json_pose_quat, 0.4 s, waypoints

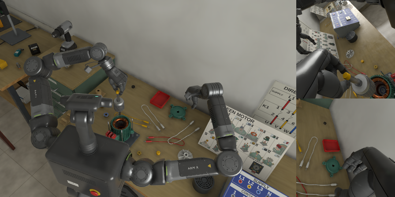R 471 -328 351, 0 0 -100, 82 57 0, 44, tips 15 17 124, 21 76 125, 4 76 125, -12 77 121, -28 79 109. L 353 26 406, -1 -2 -100, 21 98 -2, 0, tips 11 -40 122, 16 -59 125, 7 -45 63, -10 -43 56, -22 -42 51. Base. Camera -330 -319 1225, 64 18 -75, 32 -94 5
{"right": {"position": [0.471, -0.328, 0.351], "rotation": [0.000, -0.463, -0.886, 0.001], "gripper": 0.044, "thumb": [0.015, 0.017, 0.124], "index": [0.021, 0.076, 0.125], "middle": [0.004, 0.076, 0.125], "ring": [-0.012, 0.077, 0.121], "little": [-0.028, 0.079, 0.109]}, "left": {"position": [0.353, 0.026, 0.406], "rotation": [0.006, -0.104, -0.995, 0.009], "gripper": 0.000, "thumb": [0.011, -0.040, 0.122], "index": [0.016, -0.059, 0.125], "middle": [0.007, -0.045, 0.063], "ring": [-0.010, -0.043, 0.056], "little": [-0.022, -0.042, 0.051]}, "base": [0.000, 0.000, 0.000]}

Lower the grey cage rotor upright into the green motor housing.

{"right": {"position": [0.470, -0.328, 0.351], "gripper": 0.045, "thumb": [0.015, 0.016, 0.124], "middle": [0.004, 0.077, 0.125], "ring": [-0.012, 0.076, 0.121]}, "left": {"position": [0.344, 0.018, 0.394], "rotation": [0.008, -0.131, -0.991, 0.012], "thumb": [0.017, -0.057, 0.114], "index": [0.019, -0.038, 0.117], "middle": [0.007, -0.044, 0.068], "ring": [-0.010, -0.042, 0.061], "little": [-0.021, -0.040, 0.055]}}
